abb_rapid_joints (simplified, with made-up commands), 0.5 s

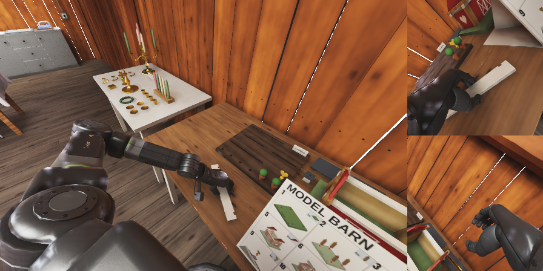R joints 79 93 -38 121 -94 61 -155, 408 -370 1291, 49 9 -86, 85 15 50, 40, tips 15 20 124, 21 74 125, 4 74 125, -12 75 122, -27 77 109. L joints 57 64 -93 117 42 -31 27, 366 186 814, 2 -3 -100, -70 71 -4, 31, tips 18 -44 122, 22 -91 128, 2 -90 126, -10 -40 66, -22 -39 60. Torso joints 339. Base. Head 35 42. Camera 65 47 1438, 60 43 -67, 57 -82 -1
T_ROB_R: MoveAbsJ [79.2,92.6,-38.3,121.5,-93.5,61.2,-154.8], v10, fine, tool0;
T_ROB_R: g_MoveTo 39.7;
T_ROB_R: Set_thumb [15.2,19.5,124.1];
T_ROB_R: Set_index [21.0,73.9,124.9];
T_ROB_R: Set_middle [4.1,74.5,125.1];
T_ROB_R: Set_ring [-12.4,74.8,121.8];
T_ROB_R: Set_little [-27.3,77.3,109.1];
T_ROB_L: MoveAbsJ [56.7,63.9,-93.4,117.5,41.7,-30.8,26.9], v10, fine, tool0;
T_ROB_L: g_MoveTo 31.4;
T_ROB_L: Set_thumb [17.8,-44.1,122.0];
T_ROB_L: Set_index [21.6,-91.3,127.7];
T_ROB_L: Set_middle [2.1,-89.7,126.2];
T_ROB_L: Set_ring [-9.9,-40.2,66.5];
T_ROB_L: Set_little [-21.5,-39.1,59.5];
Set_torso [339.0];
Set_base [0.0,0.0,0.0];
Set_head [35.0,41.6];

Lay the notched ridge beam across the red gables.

T_ROB_R: Set_thumb [15.2,19.6,124.1];
T_ROB_R: Set_index [20.9,73.3,125.1];
T_ROB_R: Set_middle [4.1,74.6,125.2];
T_ROB_R: Set_ring [-12.4,74.5,121.7];
T_ROB_R: Set_little [-27.3,77.2,109.1];
T_ROB_L: MoveAbsJ [57.8,64.5,-93.3,118.5,43.1,-31.7,26.3], v10, fine, tool0;
T_ROB_L: g_MoveTo 16.2;
T_ROB_L: Set_thumb [16.6,-57.5,117.3];
T_ROB_L: Set_index [21.8,-88.9,128.0];
T_ROB_L: Set_middle [2.4,-82.4,125.6];
T_ROB_L: Set_ring [-9.9,-40.2,66.6];
T_ROB_L: Set_little [-21.0,-39.3,58.7];
Set_head [34.9,41.7];
